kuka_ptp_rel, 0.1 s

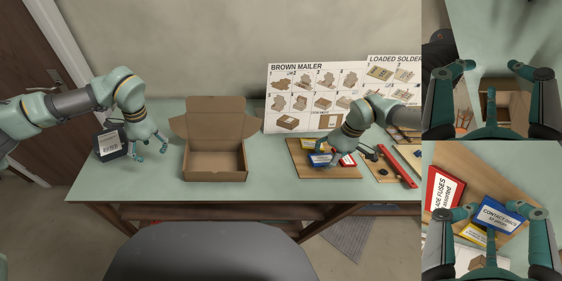R joints 94 58 -120 81 -104 75 87, 508 -449 894, 0 0 -100, -6 100 0, 56, tips 0 -34 145, 33 17 146, -33 17 146. L joints 82 43 -83 108 -134 115 57, 477 204 987, 0 1 -100, 87 50 1, 65, tips 0 40 147, 35 -20 147, -35 -20 147. Torso joints 428. Base. Head 0 49. Camera 105 -1 1460, 66 0 -75, 0 -100 0

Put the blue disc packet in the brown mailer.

R: PTP_REL {A1 0.12, A2 -0.01, A3 0.06, A4 -0.07, A5 -0.01, A6 0.25, A7 -0.17}
R: GRIP(40.8)
L: PTP_REL {A1 0.00, A2 -0.03, A3 -0.01, A4 -0.05, A5 0.00, A6 0.00, A7 -0.02}
L: GRIP(64.9)
